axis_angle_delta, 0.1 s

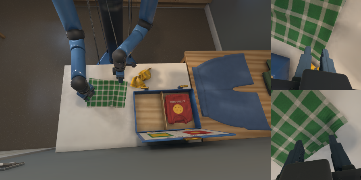R 484 -160 49, -1 0 -100, 78 -62 -1, 50. L 387 49 73, 21 0 -98, -98 -1 -21, 20. Base. Camera 751 64 947, -31 9 -95, 6 100 7

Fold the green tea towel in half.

right position: 1.1 -0.2 0.1; rotation: 0.00 0.00 -1.00 8.6
base: 0.0 0.0 0.0
